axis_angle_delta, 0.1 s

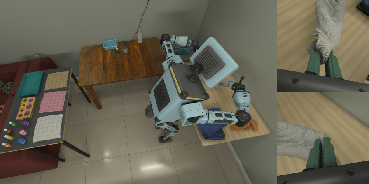R 611 67 1027, 39 69 -61, 88 -48 2, 5. L 420 390 1050, 39 -60 -70, -84 -55 0, 11. Base. Camera -400 -651 2207, 6 55 -83, 99 -16 -4

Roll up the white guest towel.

right position: 0.1 0.0 0.8; gripper: 0.4
left position: -0.6 1.2 -0.4; rotation: 0.00 0.00 -1.00 0.5; gripper: 0.6
base: 0.0 0.0 0.0
